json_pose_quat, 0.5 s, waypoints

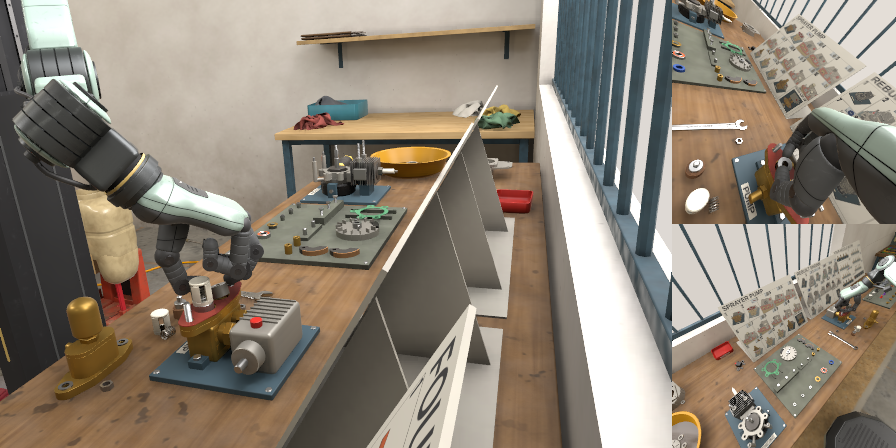R 588 -341 78, 1 4 -100, 77 64 3, 8, tips 22 36 129, 24 72 131, 8 54 76, -13 51 68. Base. Camera 936 -872 363, -32 89 -32, 95 31 -7
{"arm": {"position": [0.588, -0.341, 0.078], "rotation": [0.005, -0.425, -0.905, -0.020], "gripper": 0.008, "thumb": [0.022, 0.036, 0.129], "index": [0.024, 0.072, 0.131], "middle": [0.008, 0.054, 0.076], "ring": [-0.013, 0.051, 0.068]}, "base": [0.000, 0.000, 0.000]}

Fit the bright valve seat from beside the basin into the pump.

{"arm": {"position": [0.589, -0.342, 0.074], "rotation": [0.014, -0.425, -0.905, -0.022], "gripper": 0.000, "thumb": [0.023, 0.044, 0.125], "index": [0.025, 0.065, 0.127], "middle": [0.008, 0.053, 0.076]}}
